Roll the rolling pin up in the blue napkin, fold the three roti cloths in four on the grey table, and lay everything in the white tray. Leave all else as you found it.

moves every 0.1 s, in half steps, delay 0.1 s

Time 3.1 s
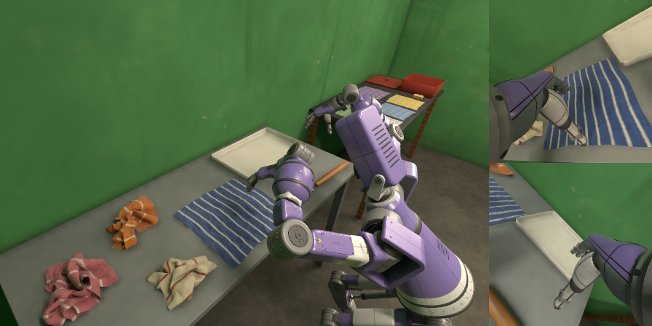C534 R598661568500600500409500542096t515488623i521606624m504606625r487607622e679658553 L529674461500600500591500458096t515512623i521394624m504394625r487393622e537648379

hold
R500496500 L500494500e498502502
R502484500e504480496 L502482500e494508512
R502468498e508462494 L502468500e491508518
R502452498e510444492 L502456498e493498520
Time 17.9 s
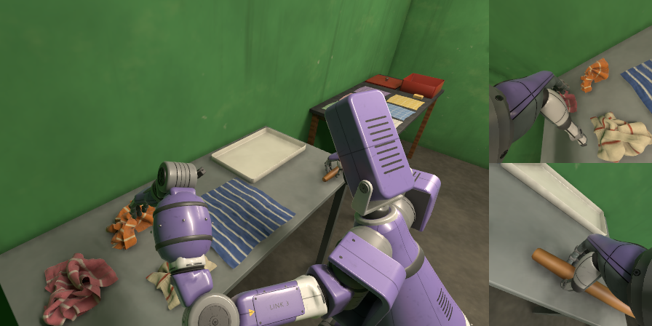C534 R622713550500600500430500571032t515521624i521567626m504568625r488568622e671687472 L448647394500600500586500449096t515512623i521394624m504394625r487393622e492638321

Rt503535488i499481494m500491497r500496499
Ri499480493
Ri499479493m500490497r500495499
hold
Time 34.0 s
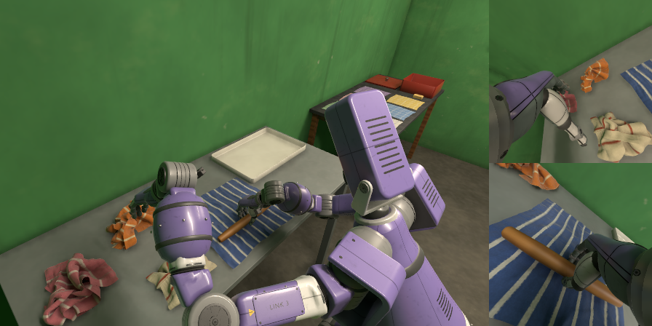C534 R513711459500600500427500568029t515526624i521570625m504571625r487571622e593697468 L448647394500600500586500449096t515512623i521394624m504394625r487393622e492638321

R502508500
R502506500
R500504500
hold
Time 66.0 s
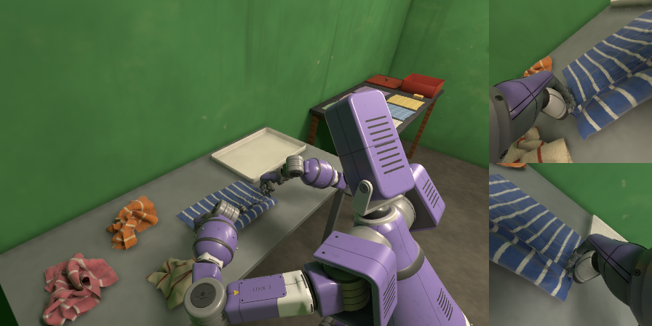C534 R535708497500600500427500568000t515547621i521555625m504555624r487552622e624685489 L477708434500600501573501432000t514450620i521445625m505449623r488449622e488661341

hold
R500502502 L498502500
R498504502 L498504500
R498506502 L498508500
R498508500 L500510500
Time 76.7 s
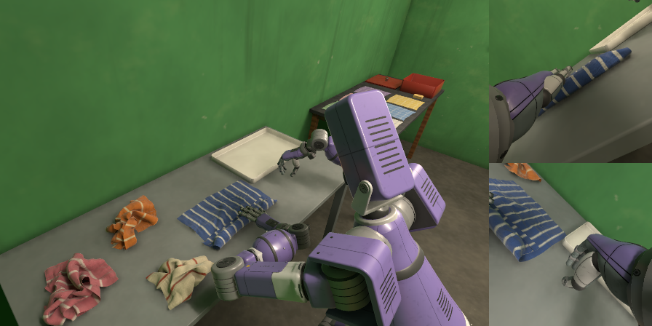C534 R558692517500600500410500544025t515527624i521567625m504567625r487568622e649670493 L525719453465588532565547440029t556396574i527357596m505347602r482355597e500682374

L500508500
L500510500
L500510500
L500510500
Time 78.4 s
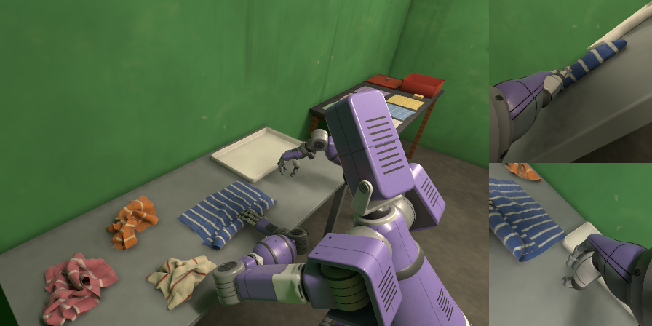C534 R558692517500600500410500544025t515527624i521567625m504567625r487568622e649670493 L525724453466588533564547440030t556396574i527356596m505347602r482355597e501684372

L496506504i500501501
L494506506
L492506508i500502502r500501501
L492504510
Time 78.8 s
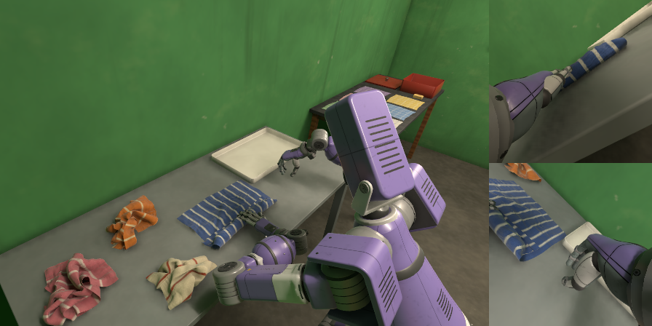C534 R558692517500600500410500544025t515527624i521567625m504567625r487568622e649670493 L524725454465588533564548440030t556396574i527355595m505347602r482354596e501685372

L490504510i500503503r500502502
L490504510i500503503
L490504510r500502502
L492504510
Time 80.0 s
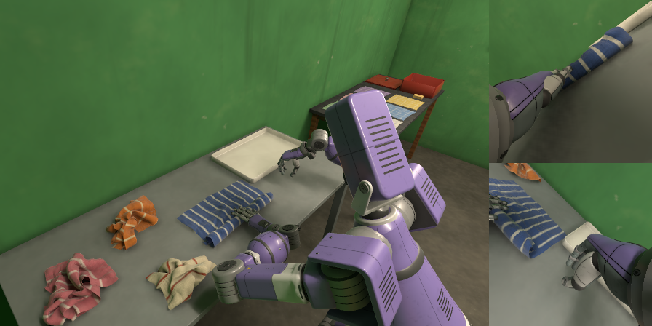C534 R558692517500600500410500544025t515527624i521567625m504567625r487568622e649670493 L518726459465588533565548441030t556396574i527356596m505347602r482356598e501684373

L490506510t499500501i500503503
L490506510
L488506510
L490506510t501501502i500501501
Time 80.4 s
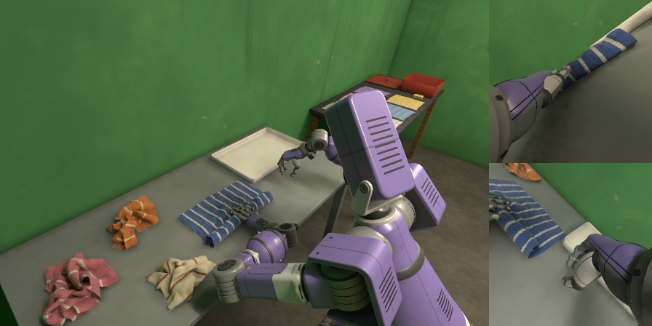C534 R558692517500600500410500544025t515527624i521567625m504567625r487568622e649670493 L516726461465588533565548441028t556396573i527358598m505347602r482353596e501683373

L488508510r500502501
L490508510t499501502i500499499r500502501
L490508510t498501503r501502500
L490508510i500498498
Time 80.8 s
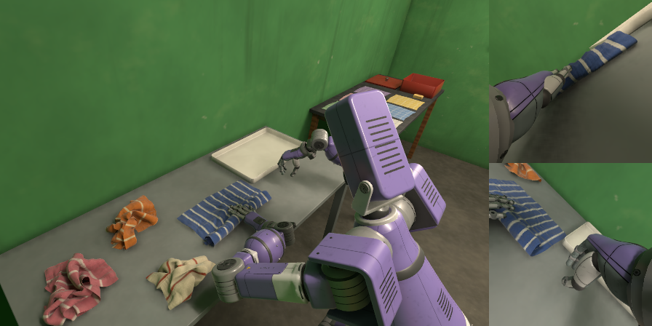C534 R558692517500600500410500544025t515527624i521567625m504567625r487568622e649670493 L514725463465587533564548441028t557396573i527359599m505347602r482355597e500683373

L486506509
L488504510i500499499r500499499
L488506510
L490506510
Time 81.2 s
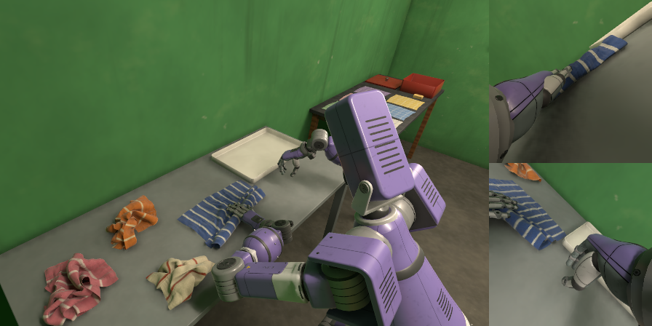C534 R558692517500600500410500544025t515527624i521567625m504567625r487568622e649670493 L512726465465588533565548440029t556396574i527357597m505347602r483356597e500682374

L490504508496498500500
hold
L496504502t498501502
hold
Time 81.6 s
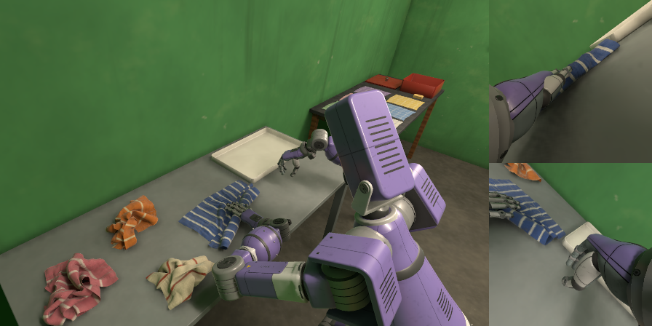C534 R558692517500600500410500544025t515527624i521567625m504567625r487568622e649670493 L510726466465588532565547441029t556396574i527357597m505347602r483355597e501682374

hold
L498500500
L498496500
L498488500t499500501
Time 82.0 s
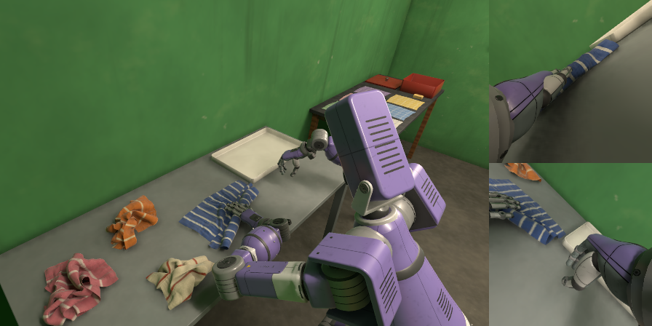C534 R558692517500600500410500544025t515527624i521567625m504567625r487568622e649670493 L510726466465588532565547440030t555397575i526356597m505347602r483355597e501682375

L498478500
L498472502t501499499
L500468500
L500470500e492482502
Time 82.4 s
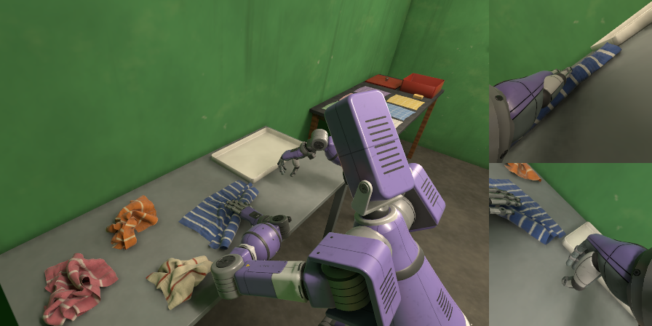C534 R558692517500600500410500544025t515527624i521567625m504567625r487568622e649670493 L510722467465588531565547440030t555397576i527357597m505347602r483355597e500681375

R498498500t500499500i500501500m500501500r500501500 L500468500e492480502
R496498498 L496472496t501500499e490484498
R494498496t500497500i500503500m500503500r500503500 L492472488e488486490
R488498490 L485472473t500500499e483484473
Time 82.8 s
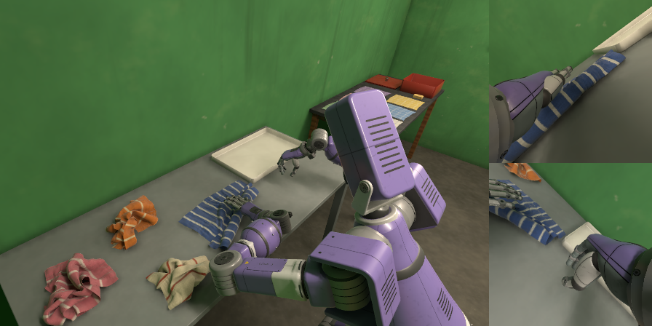C534 R558692517500600500410500544026t515526624i521568625m504568625r487568622e648670493 L510716466465588531565547440030t556396575i527357597m505347602r483355597e498677375

R483494483t500497500i500503500m500503500r500503500 L478470457t499500500e478480457
R473494477t500496500i500504500m500504500r500503500 L468472441e472478439
R469494473i500503500m500503500 L463472430e471476423
R463494467t500495500i500505500m500505500r500505500 L457474420e472472407
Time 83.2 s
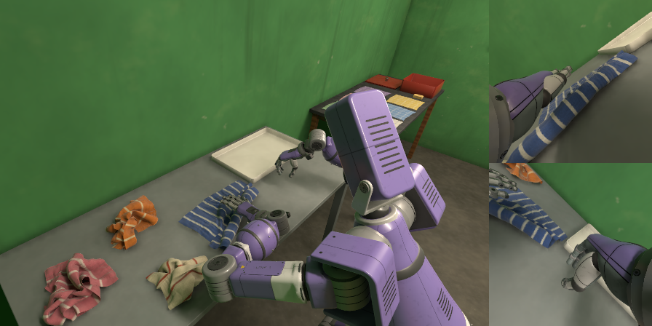C534 R555691514500600500410500544033t515523624i521571625m504571625r487572622e645671493 L506710458465588531565547440029t555396574i527357597m505347602r483355597e494674367

R461494464t500497500i500502500m500502500r500503500 L455476416e478470399
R459496464t501494500i500505500m500505500r500506500 L455478416e484468397
R457496464t501497500i500502500m500502500r500502500 L457478420500500500500e492466398
R459498464t500495500i500505500m500505500r500505500 L459482424e500466402
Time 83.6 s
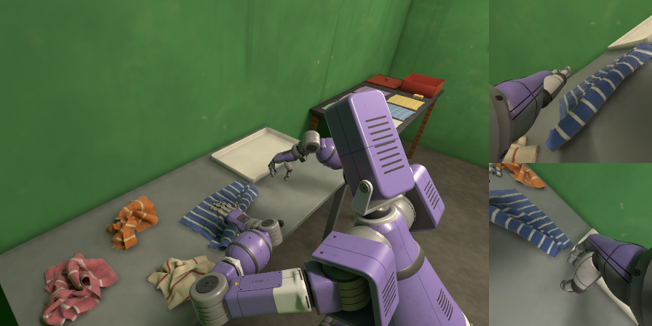C534 R547690507500600500410500544042t515518624i521576625m504576625r487576622e637673494 L497705442465588532565547440030t555396574i527357597m505347602r483355597e490668347

R457498462500498500500t500498500i500502500m500502500r500502500 L463482430500502500500
R456500460500496500500t500495500i500505500m500505500r500505500 L465484433498506498500
R452502458500494500500t500498500i500502500m500502500r500502500 L465486433496508498500
R450502456500494500500t500495500i500505500m500505500r500505500 L463486432496510496500
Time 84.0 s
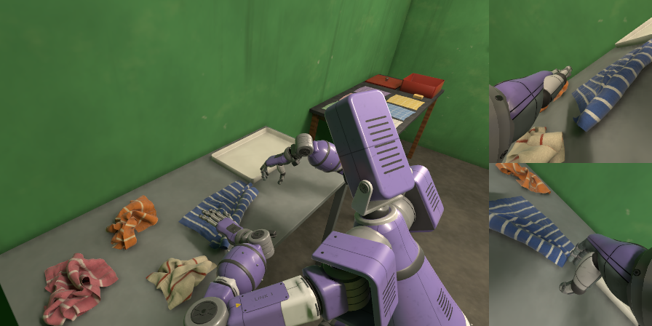C534 R538690499500600500409500542051t515514624i521580625m504580625r487581622e627676494 L489701427466589532564546439030t555396574i527357597m505347602r483355597e491661327

R446500454500492500500t500498500i500502500m500502500r500502500e444500496 L463488432496512496500
R450498456500492500500t500496500i500504500m500504500r500504500 L466490439498512496500
R454500460500494500500t500498500i500502500m500502500r500501500 L470490443498510498500
R463502469500496500500t500497500i500502500m500502500r500502500 L476494457498508498500
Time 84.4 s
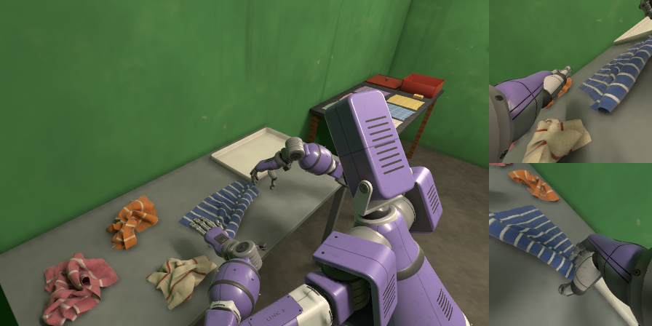C534 R528690490500600500407500538059t515510624i521584625m504584625r487585622e616676492 L483699413471590532560543433030t555396574i527357597m505347602r483355597e499653307

R477500479500496500500m500501500 L485496473498506498500
R488500492t500499500 L492498488
R496500498
hold
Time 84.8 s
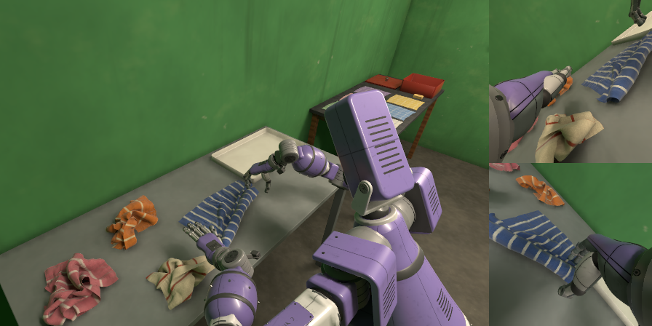C534 R522690485500600500406500535063t515507624i521586625m504586625r487586622e610676491 L479697407473591532557542430030t555396574i527357597m505347602r483355597e504649299

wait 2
R492502490
R479502475500498500500t500501500i500499500r500499500
R462506454t500502500m500499500
R450510442500496500500t500503500i500498500m500497500r500497500
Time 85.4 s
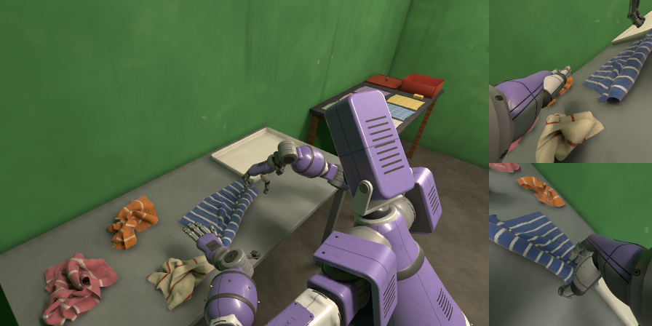C534 R520690483500600500406500535063t515507624i521586625m504586625r487586622e608677490 L479698407473591532557542430030t555396574i527357597m505347602r483355597e504649299

R445514434t500505500i500497500m500499500
R443518434500496500500t500502500m500498500
R450522440t500504500i500498500
R456526448500498502500t500499500m500498500
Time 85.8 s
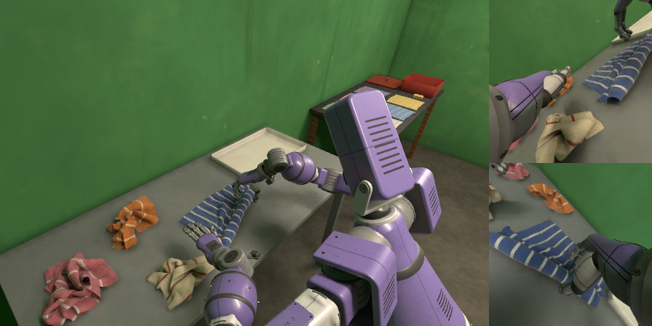C534 R510693470501600500405501533057t515511624i521583625m504584625r487584622e596678485 L479698406473591532557542430030t555396574i527357597m505347602r483355597e504649299

R466528459500498502500t500499500
R475532469t500499500
R483536479
R487540485
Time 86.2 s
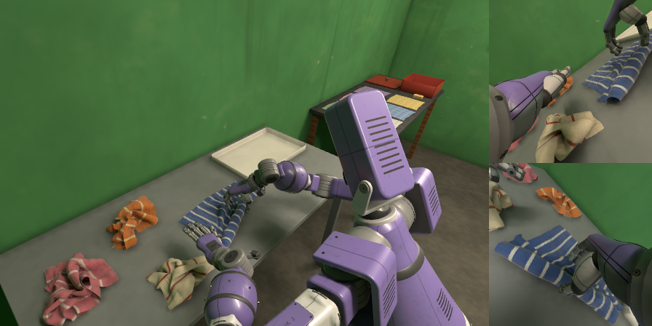C534 R503698461500600500405500531056t515511624i521582625m504583625r487584622e590681480 L479698407473591532557542430030t555396574i527357597m505347602r483355597e504649299

R492540494
R498536498e510510498
R502530500
R502530500
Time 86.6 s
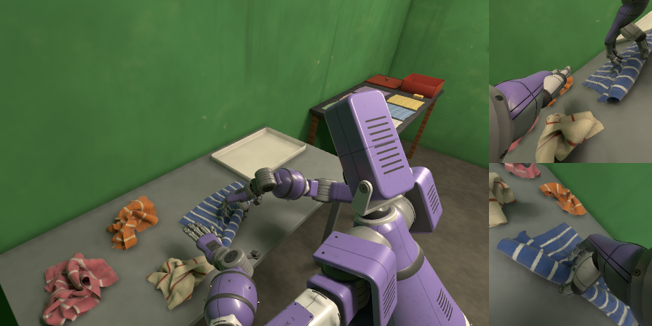C534 R501706459500600500405500531056t515511624i521582625m504582625r487584622e590684478 L479698406473591532557542430030t555396574i527357597m505347602r483355597e504649299

R500526500
R498520502i500501500
R500512500
R500508500
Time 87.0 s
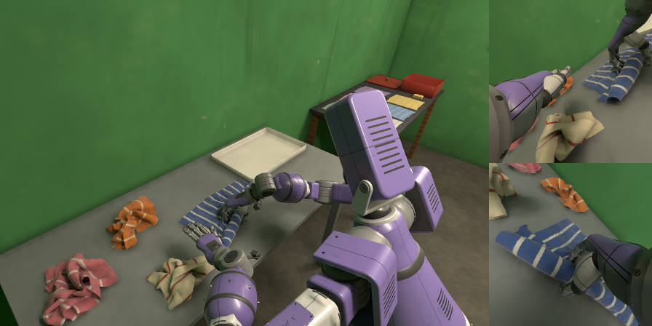C534 R501711459500600500405500531056t515511624i521582625m504582625r487584622e592686477 L479698406473591532557542430030t555396574i527357597m505347602r483355597e504649299

hold
hold
hold
Rt500502500i500498500r500494500
Rt500507500i500496500m500498500
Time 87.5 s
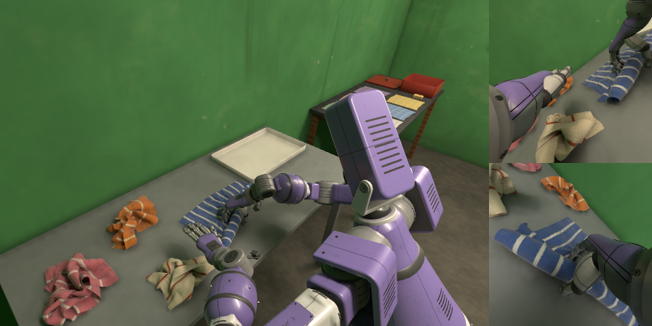C534 R501713459500600500405500531056t515511624i521583625m504582625r487583622e592687477 L479698407473591532557542430030t555396574i527357597m505347602r483355597e504649299

Rt500502500i500499500m500499500r500496500
Rt500507500i500496500m500497500r500497500
Rt500499500i500499500m500499500r500499500
Rt500505500i500497500m500499500r500497500
Rt500500501i500498500m500498500r500500499
Rt500502500m500499500r500497500
Rt500507499i500495500m500497500r500497500
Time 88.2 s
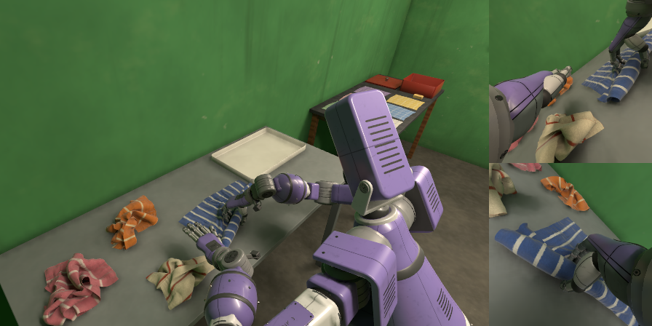C534 R501712459500600500405500531045t515518625i521577625m504579625r487576621e592687477 L479698407473591532557542430030t555396574i527357597m505347602r483355597e504649299

Rt501513497i500492499m500495499r500496500
Rt501514497i500492499m500495499r500497500
Ri500494499m500495499r500496500
Rt500511498i499492499
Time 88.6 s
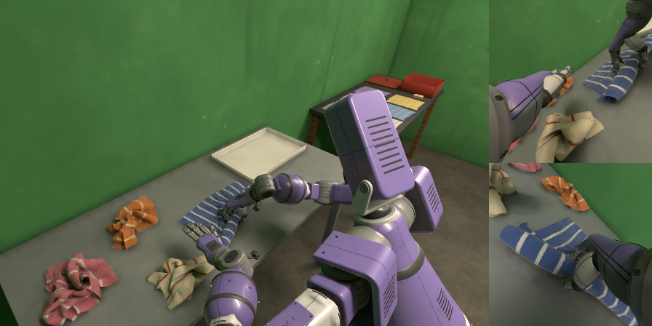C534 R501712459500600500405500531034t516525623i521573625m504574624r487574622e592687477 L479698407473591532557542430030t555396574i527357597m505347602r483355597e504649299

Rm500497500
Rm500497500r500496499
Rt501512498i500491499m500497500r500496499
Ri500491498r501496499
